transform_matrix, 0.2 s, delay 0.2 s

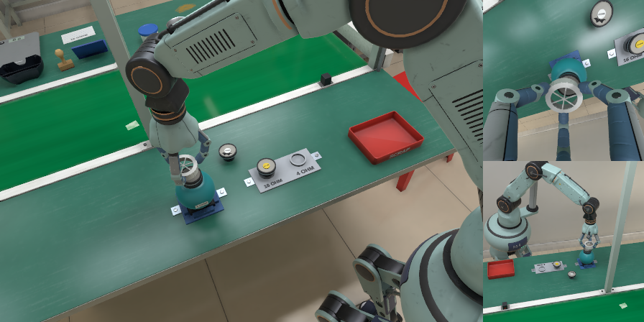R 487 240 151, 5 3 -100, -97 -24 -5, 51, tips 0 -33 146, 29 17 146, -29 17 146. Base. Camera 57 444 709, 48 -41 -78, -72 -69 -8
matrix: 0.243 -0.969 0.045 0.487 -0.970 -0.242 0.030 0.240 -0.018 -0.051 -0.999 0.151; gripper: 0.051; thumb: 0.000 -0.033 0.146; index: 0.029 0.017 0.146; middle: -0.029 0.017 0.146
base: 0.000 0.000 0.000

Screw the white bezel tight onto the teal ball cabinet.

matrix: 0.243 -0.970 0.003 0.482 -0.970 -0.243 0.005 0.233 -0.005 -0.004 -1.000 0.140; gripper: 0.036; thumb: 0.000 -0.013 0.139; index: 0.004 0.002 0.135; middle: -0.004 0.002 0.135
